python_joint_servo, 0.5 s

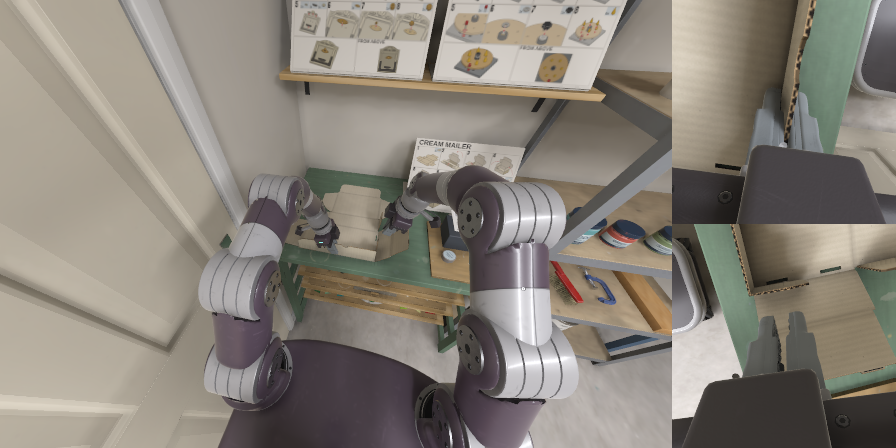R joints -12 27 12 89 19 42 -92, 517 -40 170, 15 26 -96, 99 -1 15, 10. L joints 2 30 38 76 30 39 -116, 494 135 35, 3 -31 -95, -100 0 -3, 7. Torso joints 709. Base. Camera 19 18 733, 64 15 -75, 23 -97 0
right.servo_j([-0.213, 0.470, 0.218, 1.553, 0.338, 0.726, -1.600])
right.gripper.move(0.010)
left.servo_j([0.034, 0.524, 0.667, 1.325, 0.516, 0.673, -2.023])
left.gripper.move(0.007)
torso.move(0.709)
base.move(0.000, 0.000, 0.000)

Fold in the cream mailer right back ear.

right.servo_j([-0.393, 0.607, 0.256, 1.487, 0.402, 0.666, -1.480])
right.gripper.move(0.036)
left.servo_j([0.028, 0.531, 0.665, 1.323, 0.501, 0.666, -2.007])
left.gripper.move(0.000)
